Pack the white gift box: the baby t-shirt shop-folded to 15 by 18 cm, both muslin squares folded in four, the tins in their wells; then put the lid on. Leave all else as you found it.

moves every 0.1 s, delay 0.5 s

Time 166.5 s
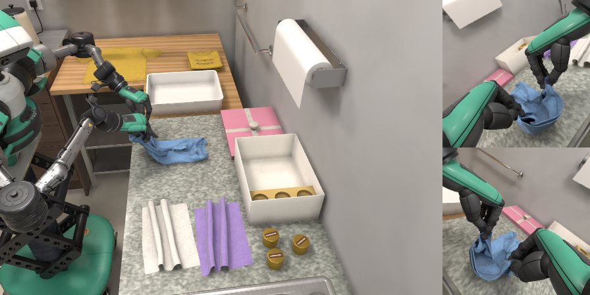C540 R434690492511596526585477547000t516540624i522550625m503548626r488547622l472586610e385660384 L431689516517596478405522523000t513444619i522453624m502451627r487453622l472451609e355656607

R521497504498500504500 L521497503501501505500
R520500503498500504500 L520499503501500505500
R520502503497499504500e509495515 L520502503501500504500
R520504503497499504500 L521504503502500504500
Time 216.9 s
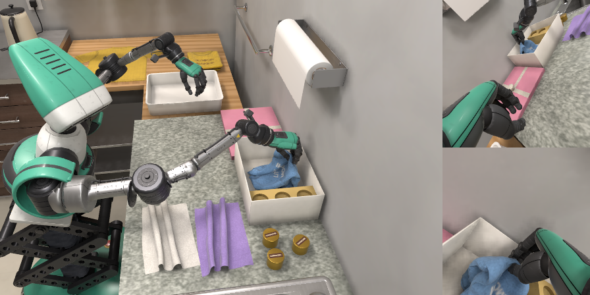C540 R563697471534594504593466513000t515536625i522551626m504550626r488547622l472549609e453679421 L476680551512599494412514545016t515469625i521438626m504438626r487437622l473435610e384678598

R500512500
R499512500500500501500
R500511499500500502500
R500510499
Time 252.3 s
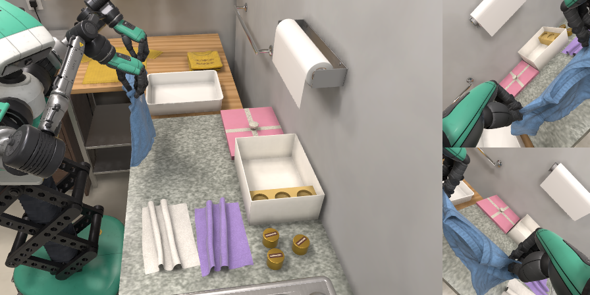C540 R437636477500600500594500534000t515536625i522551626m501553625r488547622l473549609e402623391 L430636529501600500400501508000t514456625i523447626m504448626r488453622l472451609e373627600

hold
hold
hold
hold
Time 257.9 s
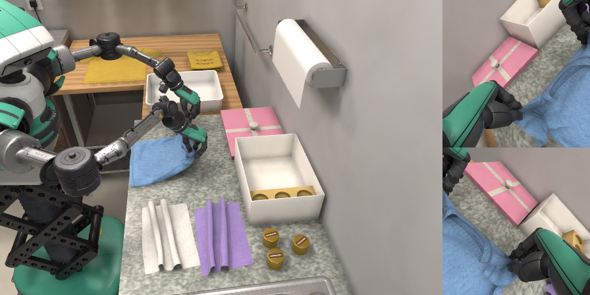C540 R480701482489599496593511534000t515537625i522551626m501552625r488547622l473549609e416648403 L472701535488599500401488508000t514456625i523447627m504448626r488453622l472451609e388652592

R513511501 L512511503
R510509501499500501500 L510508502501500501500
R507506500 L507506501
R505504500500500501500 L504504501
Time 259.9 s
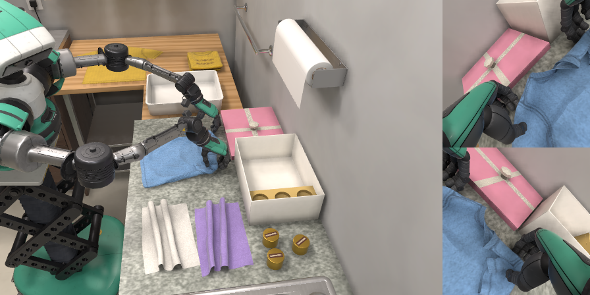C540 R496716484489599496594511533031t515525624i521571626m504570625r488570622l472568610e421655415 L489716538489599500401489507031t515476624i521429625m504430625r488435622l472430609e396658582

R500499500500500499500
hold
hold
hold
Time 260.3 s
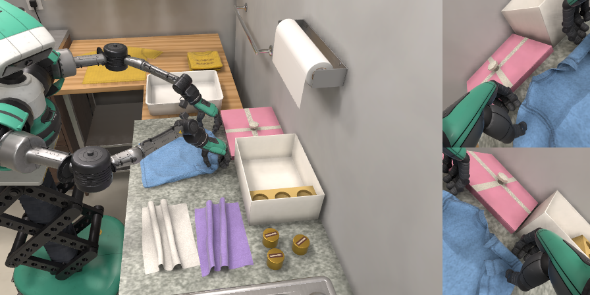C540 R497715484498600499594502533030t515524624i521569625m504569625r488570622l473572609e420655412 L491716538498600500400498507029t515476624i521431625m504431625r488431621l472429609e395659584

R502500500501500498500 L502499501500500498500
R504499500502500496500 L504499502500500496500
R506498499502500495500 L507499502499500494500
R507497500502500493500 L509499502499500493500
R505495500503500493500 L509498503500500492500
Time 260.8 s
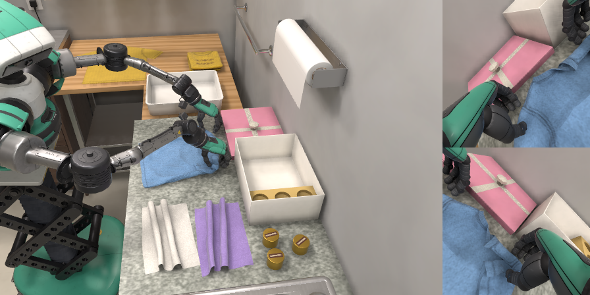C540 R497715484500600500594500533029t515525624i521569625m504569625r488570622l473572609e419655411 L491716538500600500400500507029t515475624i521431625m504431625r488431621l472429609e394659584

R503493499503500494500e498496494 L506495502500500493500
R501485497502500495500 L502488500499500495500
R497477497501500496500 L500481500499500496500
R496475496 L499477500500500497500
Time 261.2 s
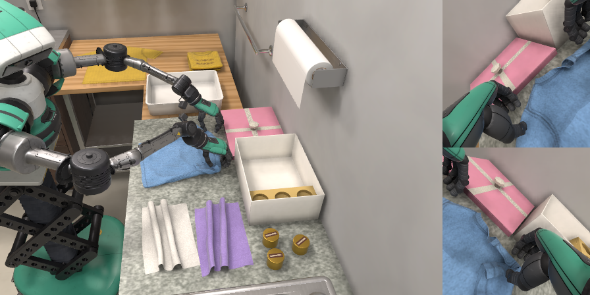C540 R499715484505600502594495533029t515525624i521569625m504569625r488570622l473572609e419656410 L493716538505600499400505507029t515475624i521431625m504431625r488431621l472429609e394660585

R495477496500500499500 L499476500e499488504
R493479496 L497478500
R492481495500499500500 L493480499
R489483494 L488481498500501500500
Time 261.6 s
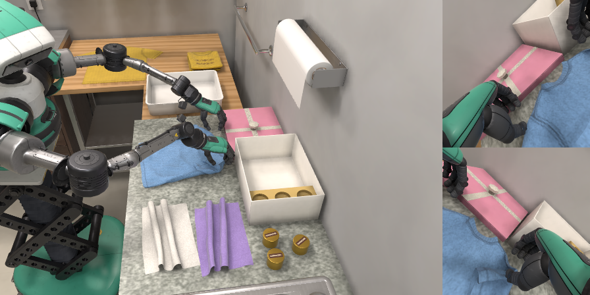C540 R501711484514599505593485533029t515525624i521569625m504569625r488570622l473572609e418655408 L496713539515599499401515507029t515475624i521431625m504431625r488431621l472429609e393660586

R486485494500499501500 L484483498500502501500
R484486494 L480484498
R484487494500499501500e493491488 L478485497500501501500
R485490494499498502500 L479487497500501502500
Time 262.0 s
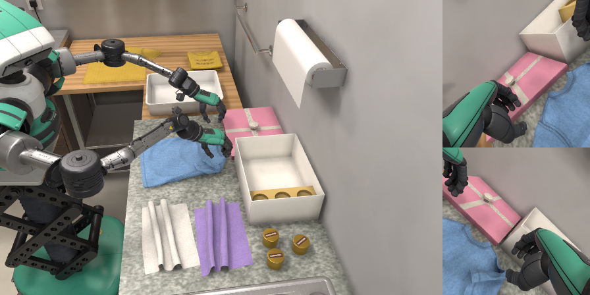C540 R499701482517598506593482533029t515525624i521569625m504569625r488570622l473572609e417651403 L496704539517598499402517507029t515475624i521431625m504431625r488431621l472429609e392656588

R486493495 L480489497500501502500
R489495496499499502500 L485492498500501502500
R492497497 L490495499500501502500
L495498499
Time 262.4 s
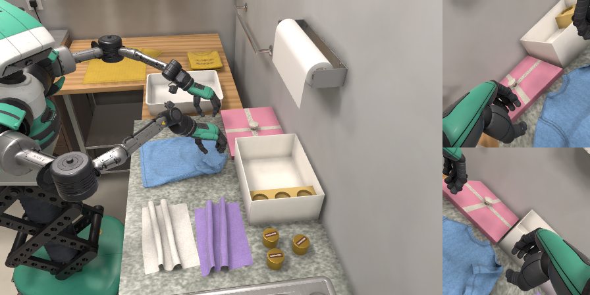C540 R494695480516599506592483534029t515525624i521569625m504569625r488570622l473572609e414649398 L490697539517599498402517509029t515475624i521431625m504431625r488431621l472429609e388653592

hold
hold
hold
R500500500500499500500t500497500i500503500m500503500r500503500l500503500 L498499498500502500500t500503500i500497500m500497500r500497500l500497500
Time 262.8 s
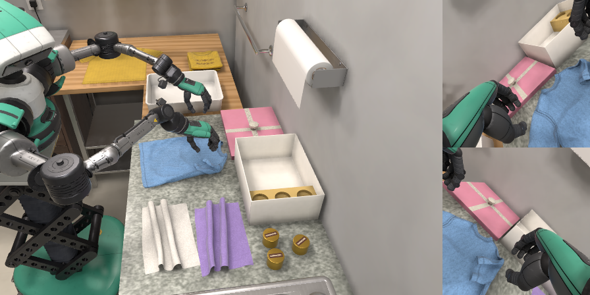C540 R487691478514599505592485536029t515525624i521569625m504569625r488570622l473572609e411646394 L481691537515599498402515510029t515475624i521431625m504431625r488431621l472429609e385652596

R500500500500498501500t500493500i500507500m500507500r500507500l500507500 L496499495500503500500t500509500i500492500m500491500r500491500l500491500
R500501501500498501500 L493500492500505501500t500510500i500490500m500490500r500490500
R500502502500497501500 L491500489500507502500i500493500l500493500e500496500
R501503502499496501500 L489500485501510502500
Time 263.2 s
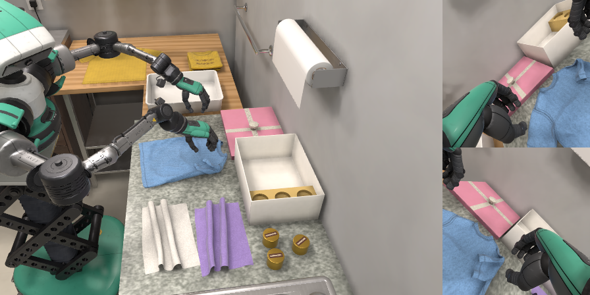C540 R487691477513599505592486536029t515525624i521569625m504569625r488570622l473572609e411646394 L480691537514599498402514511029t515475624i521431625m504431625r488431621l472429609e384651597

R502504502499495501500 L487501481501512502500
R502504503500494501500 L485501478500513502500
R502504504500494501500 L484501477500513503500
R502505503499494501500 L482502476501514503500
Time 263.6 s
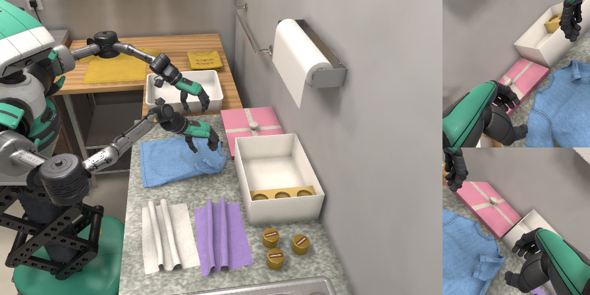C540 R487691477512599505591487538040t515519624i521575625m504575625r488575622l472577609e411646394 L478691535513599498402513515043t515482624i521424625m504424625r488423621l472421609e384651597

R502506504499493502500 L482503474501514503500
R502506504499494502500 L483503473501514502500
R501506504499494501500 L483503472501514502500
R501506504499494501500 L483502472501514502500e508498491
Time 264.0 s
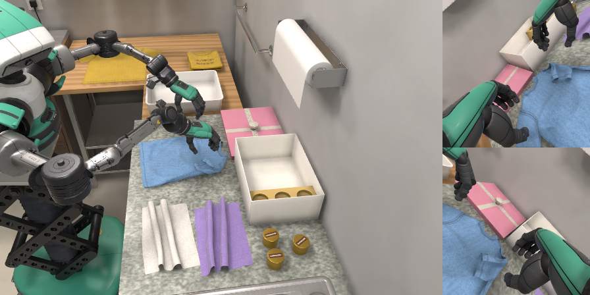C540 R487693479510599505588489545043t515518624i521576625m504576625r488577622l473578609e412647395 L472691527510599497406510532050t515486624i521421625m504421625r488420621l472418609e384651596

R502506505499494501500 L483503471502514502500e510497489
R502505505499494501500 L482504469502514502500
R502506505499494502500 L480506468502515503500
R502505505499494502500 L479505466502515503500
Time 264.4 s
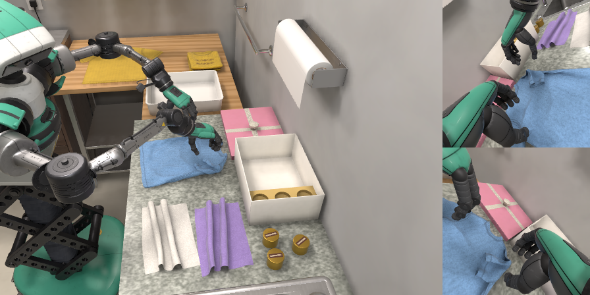C540 R488696480507600504584492554043t515518624i521576625m504576625r488577622l473578609e413648397 L465693516505600497414506551050t515486624i521421625m504421625r488420621l472418609e386651594

R501506505499494501500 L479507465502515502500
R502506505499495501500 L480508465502515502500
R502506506499495501500 L481509465503514502500e514501477
R502507506499495501500 L483510466503513502500e514500475
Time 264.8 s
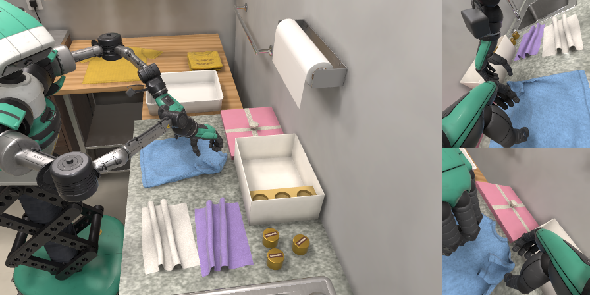C540 R489699482505600503579494562043t515518624i521576625m504576625r488577622l473578609e414650399 L457694503502600499427502568050t515486624i521421625m504421625r488420621l472418609e391651590

R502508506499495501500 L486511469502512501500
R501509506499495501500 L489512472502511501500
R502509505499495500500 L493513475502509501500
R501511505500496500500e502502506 L497515479502506501500
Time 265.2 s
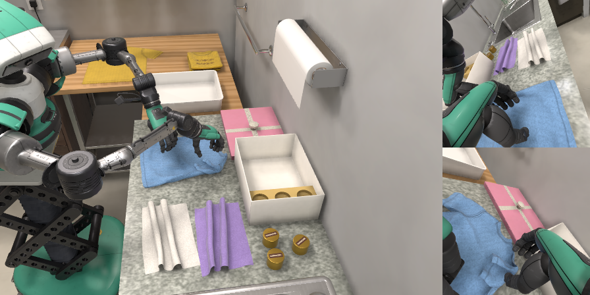C540 R490701485502600502573497568043t515518624i521576625m504576625r488577622l473578609e416651403 L448697488498600503444497583050t515486624i521421625m504421625r488420621l472418609e396653581

R501512505500497500500 L500516484501505501500
R501512504500498500500 L501517488501504500500
R501514504500498500500 L500517491
R501510502 L500513494500501500500
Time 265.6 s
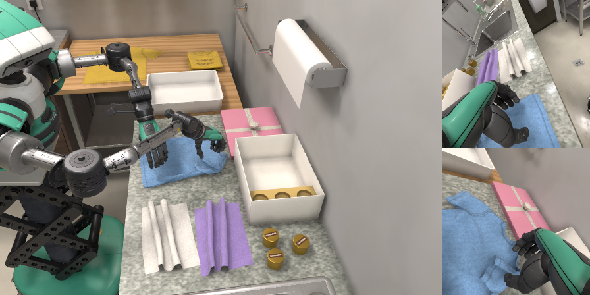C540 R490705487500600500567500574043t515518624i521576625m504576625r488577622l473578609e418653406 L442702474497600508461492592050t515486624i521421625m504421625r488420621l472418609e402654571

R500506502500499500500 L500509497
R500503501 L500504499
hold
hold
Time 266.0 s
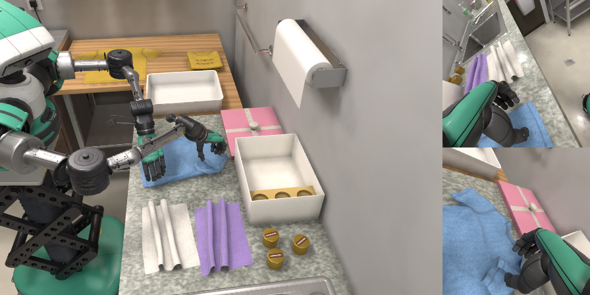C540 R491710489500600500563500577043t515518624i521576625m504576625r488577622l473578609e419655409 L441710467496599511469488594050t515486624i521421625m504421625r488420621l472418609e404657562

hold
hold
R500502500 L500502500
R500505500 L500505500
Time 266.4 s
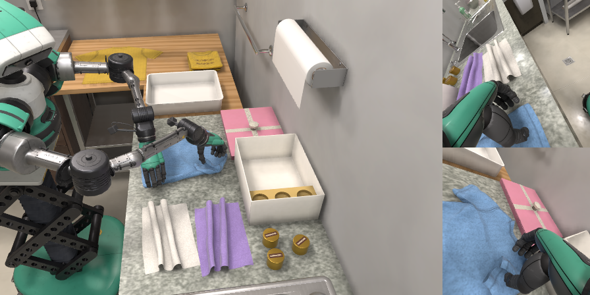C540 R491713490500600500562500578043t515518624i521576625m504576625r488577622l473578609e419657410 L441714465496599511470488595050t515486624i521421625m504421625r488420621l472418609e405659560

R500507500 L500507499
R500508500 L500507499
R499508500 L499507500
R499507500 L499506500
L500503500
hold
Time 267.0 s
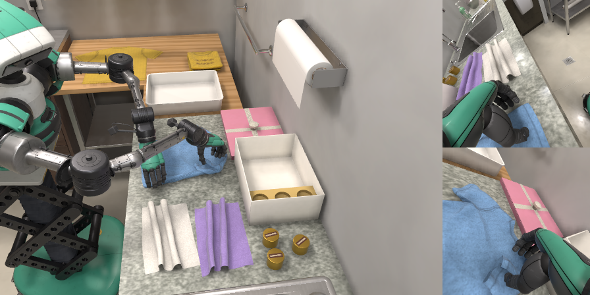C540 R491715490500600500562500578043t515518624i521576625m504576625r488577622l473578609e419657411 L441715465496599511470488595050t515486624i521421625m504421625r488420621l472418609e405660560

hold
Rt500506500i500495500m500495500r500495500l500493500 L500502501t500494500i500505500m500505500r500505500l500505500
hold
Ri500495500m500495500r500495500 Lm500505500r500505500l500505500
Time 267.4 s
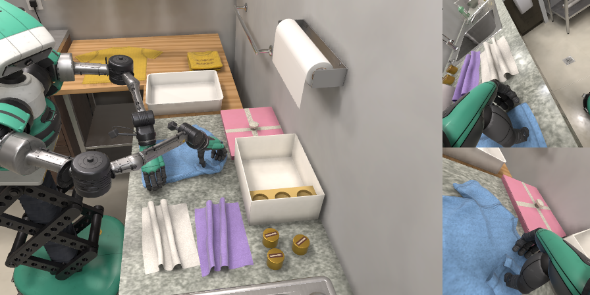C540 R491718490500600500562500578043t515518624i521576625m504576625r488577622l473578609e419659411 L441718465496599511470488595049t515486624i521421625m504421625r488420621l472418609e405661560

Rt500504500i500495500m500495500r500495500l500495500 Lt500496500i500505500m500505500r500505500l500505500
Rt500503500i500495500m500495500r500495500l500495500 Lt500496500i500505500m500505500r500505500l500505500
Rt500503500i500495500m500495500r500495500l500495500 Li500505500m500505500r500505500l500505500
Rt500504500i500495500m500495500r500495500l500495500 Lt500496500i500505500m500505500r500504500l500505500
Rt500504500i500495500m500495500r500495500l500496500 Lt500496500i500505500m500505500r500504500l501505500
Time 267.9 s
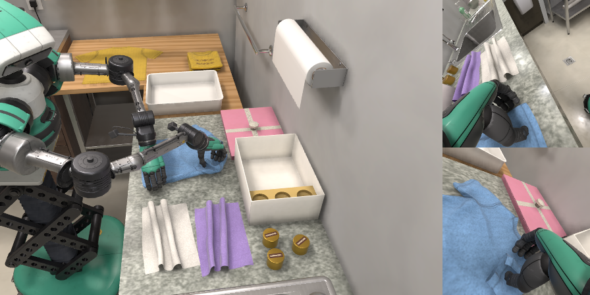C540 R491718490500600500562500578036t515522624i521572625m504572625r488573622l472573609e419659411 L441718465497599510470489595043t515482624i521423625m504425625r488424621l472422609e404662560

Rt500504500i500495500m500495500r500495500l500496500 Lt500496500i500506500m500505500r500504500l501505500
Rt500504500i500494500m500495500r500495500l500496500 Lt500496500i500506500m500505500r500504500l500505500
Rt499504500i500494500m500495500r500495500l500496500 Lt500496500i500506500m500505500r500504500l500505500
Rt499504500i500494500m500495500r500495500l500496500 Lt500496500i500506500m500505500r500504500l500505500
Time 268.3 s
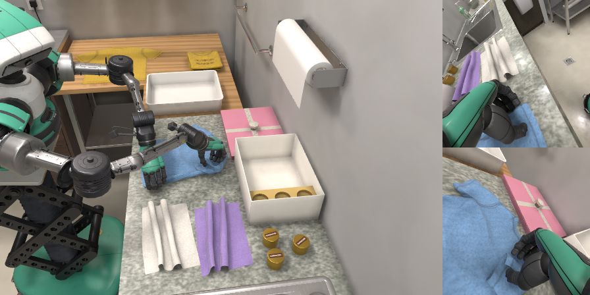C540 R491718490500600500562500578026t515526624i521567625m504566625r488567622l472567609e419659411 L441718465496599510470489595034t515477624i521427625m504430625r488430621l472428609e404662560

Rt500505500i500494500m500495500r500495500l500496500 Lt500496500i500506500m500505500r500504500l500505500
Rt500505500i500494500m500495500r500495500l500496500 Lt500496500i500507500m500505500r500504500l500505500
Rt500505500i500494499m500495500r500495500l500496500 Lt500495500i500507500m500505500r500504500l500505500
Rt500505500i500493498m500495500r500494500l501496500 Lt499495500i500507499m500505500r500505500l500506500
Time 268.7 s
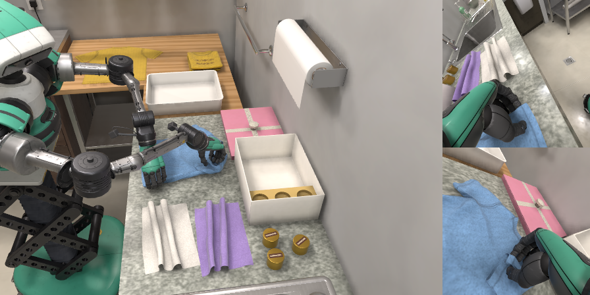C540 R491718490500600500562500578017t516529624i521561626m504561625r488562622l472563609e419659411 L441718465496599511470489595025t515474624i521431626m504436625r488434621l473433609e404662560

Rt500506500m500494500r500494500l501495500 Lt499495500i500507499m500505500r500505500l500506500
Rt500507500l500495500 Lt500495500i500507500m500506500r500505500l500506500
Rt501511496i499494498m500496498l500496500 Lt500495500m500506500r500505500l501505500
Rt503529487i498484493m501492495 Lt500494500i500506499r500505500
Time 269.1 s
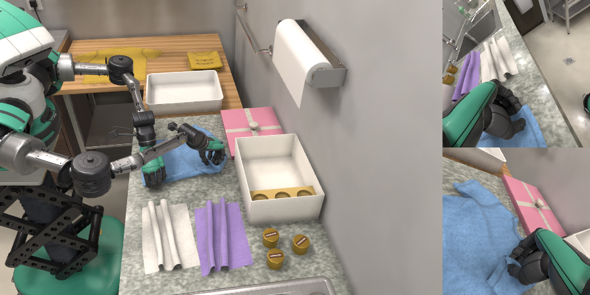C540 R491718490500600500562500578004t515535624i521554626m504554626r488555622l472557609e419659411 L441718465496599511470489595012t516468624i521439626m504443625r488440621l472440609e404662560

Rt506543476i497475488m502488493 Lt500492499i500506498r500505500
Rt507547471i497473485m502487492 Lt501487496i499508497m501505497r500505500
Lt503470487i498517493m501510495
Ri497473485m503488493 Lt506456475i497525488m502514492
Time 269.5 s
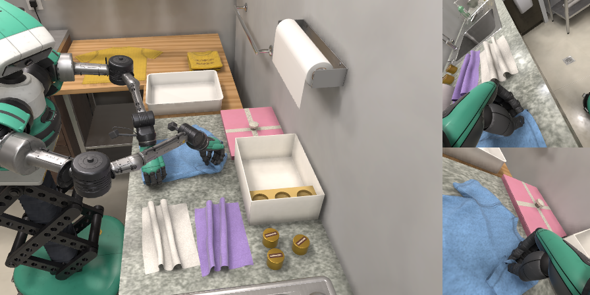C540 R491718490500600500562500578000t515537626i521551626m504549626r488548622l472552609e419659411 L441719465496599511470488595001t515463625i521447626m504449626r488445622l472447610e404662560

Lt507453470i497528485m502515491
Lt508452471
hold
hold
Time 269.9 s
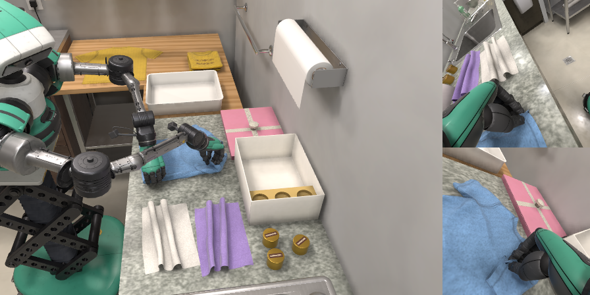C540 R491718490500600500562500578000t515539625i521551626m502547625r488547622l472549609e419659411 L441718465496599511470488595000t515463626i521449626m504450627r488451622l473451609e404662560

hold
hold
hold
hold
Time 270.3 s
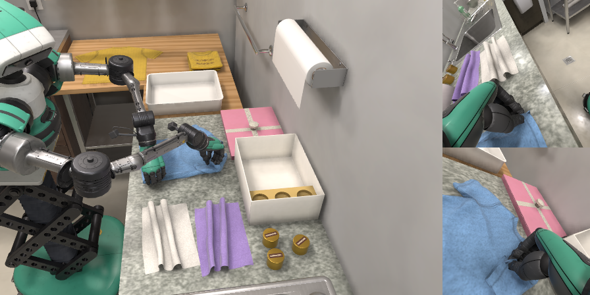C540 R491718490500600500562500578000t515540625i521551626m504547625r488547622l472549609e419659411 L441718465496599511470488595000t515462625i522449626m504452626r488453622l473451609e404662560

hold
R500499500
R500498501 L499499500499500500500
R500496501 L499497501498500499500
R500495501 L500496501497500499500e499497506
R500494501 L500495502497500499500
R499493502 L499494502496500499500
R499493503 L499494502495500498500
R500493503 L499494503495500498500
R500493503 L499494503494500498500
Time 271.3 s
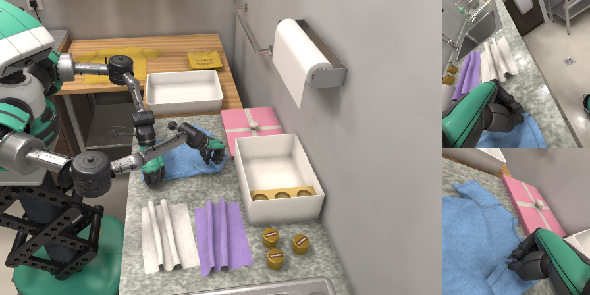C540 R491717490500600500562500578000t515540625i521551626m504547625r488547622l472549609e419659411 L441718465497599510470490595000t515461625i522449626m504452626r488453622l473451609e404662561

R500494503 L499495504494500498500
R500496504 L498496504494500498500
R500496505 L498497505493500499500
R500496506 L498497505493500499500
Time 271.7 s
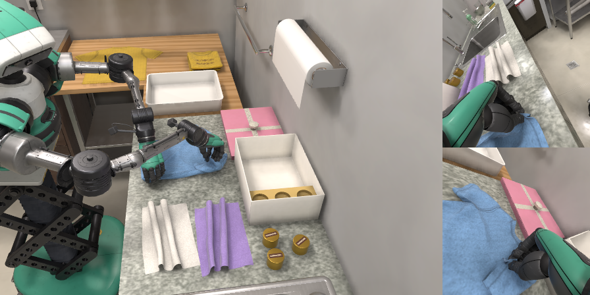C540 R491715491500600500562500578000t515540625i521551626m504547625r488547622l472549609e419658411 L441716466499600504470496595000t515461625i522449626m504452626r488453622l473451609e403661565

R500497507 L498496505493500498500
R501497507 L498497506494500498500
R501497507 L498498507494500498500
R500497507 L498498506493500498500
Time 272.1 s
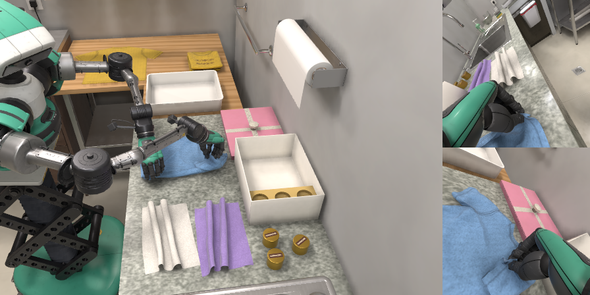C540 R491713492500600500562500578000t515540625i521551626m504547625r488547622l472549609e420657412 L441714467502600496469504595000t515461625i522449626m504452626r488453622l473451609e401663570

R500498508 L498498506493500498500
R501499507 L499499506494500498500
R501499507e501496506 L498500506494500498500
R500499507 L498499506493500498500
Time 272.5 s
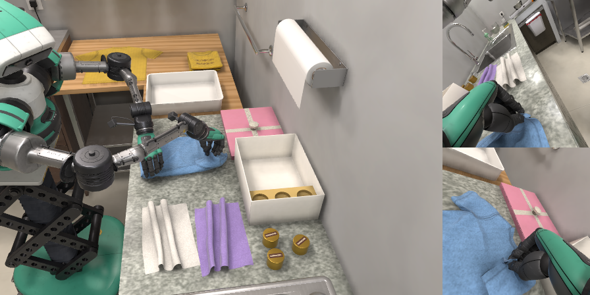C540 R492711495500600500562500578000t515540625i521551626m504547625r488547622l472549609e420656414 L440712469505599486470515594000t515461625i522449626m504452626r488453622l473451609e398666576

R500499507 L498500506493500498500
R500501506 L498501506494500498500
R501502506 L498501505494500499500
R501502506 L498502506493500499500
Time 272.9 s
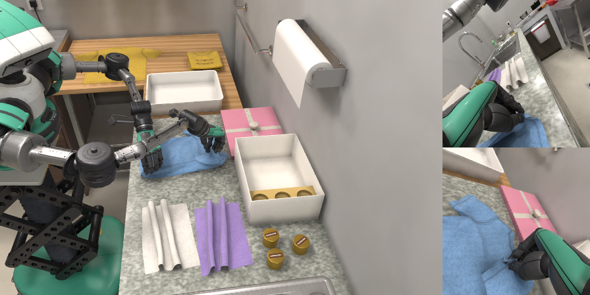C540 R492710498500600500562500578000t515540625i521551626m504547625r488547622l472549609e421656417 L440712471508597475471526592000t515461625i522449626m504452626r488453622l473451609e394669581

R501502507 L498503506493500498500
R500503507 L498503506494500498500
R500504506 L498502505494500498500
R501505505 L498503505494500498500
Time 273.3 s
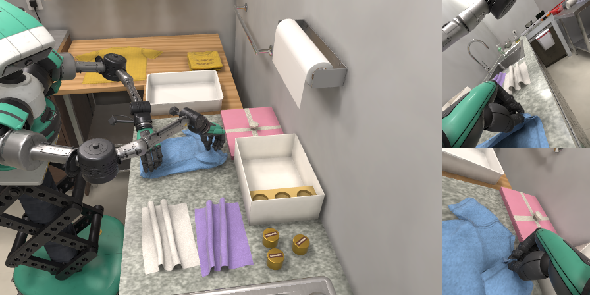C540 R492710501500600500562500578000t515540625i521551626m504547625r488547622l472549609e422655420 L439712474511593466472536589000t515461625i522449626m504452626r488453622l473451609e389672586

R501504505 L499504505494500498500
R500504505 L499504504495500498500
R500504505 L499503504495500499500e492506503
R500503504 L499503503496500499500e493505503
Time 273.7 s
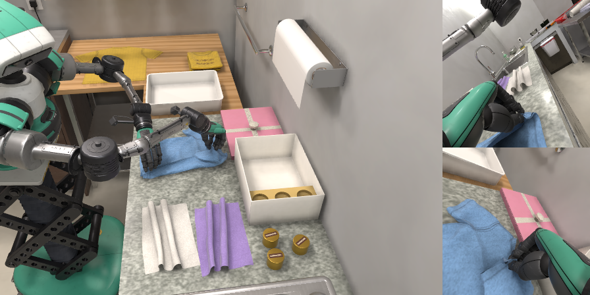C540 R493712504500600500562500578000t515540625i521551626m504547625r488547622l472549609e422656423 L439713476513589457473545585000t515461625i522449626m504452626r488453622l473451609e385676590

R501502503 L499502503497500499500e494507502
R500502502 L499502502e495507501
R500501501 L499501501499500500500e496504500
Le498502500
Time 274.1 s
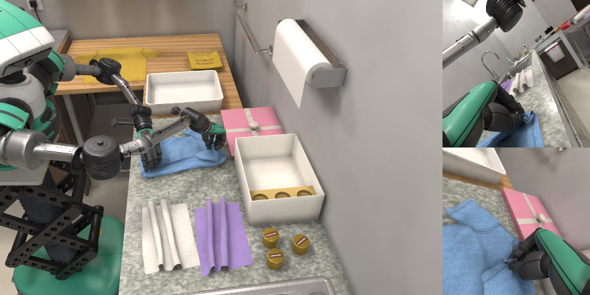C540 R493714507500600500562500578000t515540625i521551626m504547625r488547622l472549609e422657425 L438714478516585450474553581000t515460625i522449626m504451626r488453622l473451609e380680592

hold
hold
hold
hold
